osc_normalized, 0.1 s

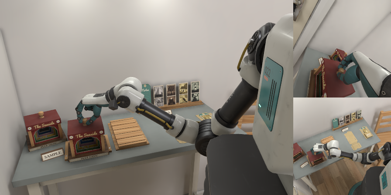R 589 -295 136, 44 -2 -90, 90 2 44, 11, tips 15 34 124, 24 59 125, 6 61 125, -10 42 56, -22 42 51. Base. Camera 211 383 526, 19 -91 -38, -98 -20 -2

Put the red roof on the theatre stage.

[0.002, -0.007, -0.003, 0.000, 0.000, 0.000, 1.00, 0.000, 0.000, 0.000, 0.000, 0.000, 0.000, 0.000, 0.000, 0.000, 0.003, 0.007, -0.002, 0.000, 0.000, 0.000, 0.000, 0.000, 0.000]
